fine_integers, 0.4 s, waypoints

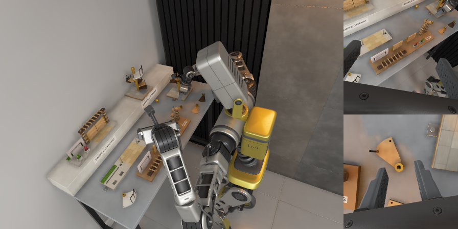R 491 -291 98, 34 12 -93, 34 -94 0, 39. L 250 313 510, 59 -56 -58, -72 -70 -6, 110. Base. Camera -150 780 1153, 41 -59 -70, -88 -46 -12
49115,-29051,9820,-29832,-5160,-5525,3897,24954,31268,50958,23279,-10251,12423,11000,0,0,0

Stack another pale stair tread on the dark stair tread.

48829,-28022,7329,-29778,-5294,-5530,3897,24950,31257,50965,23276,-10252,12427,11000,-10,0,1
